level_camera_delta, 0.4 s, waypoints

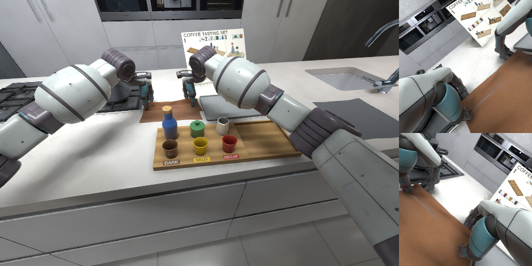R -46 413 710, 0 100 -1, -37 1 93, 43, tips 22 27 153, 30 91 154, 6 90 154. L -257 411 685, 0 100 0, -4 0 -100, 26, tips 22 -35 153, 30 -82 155, 6 -81 155. Base. Head 0 42. Camera 1361, 0 67 74, 100 0 0

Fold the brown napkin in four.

R498500506500500500489t500505500i500493501m500493500 L500500500500500500499t500500500i500500500m500500500 B500500500
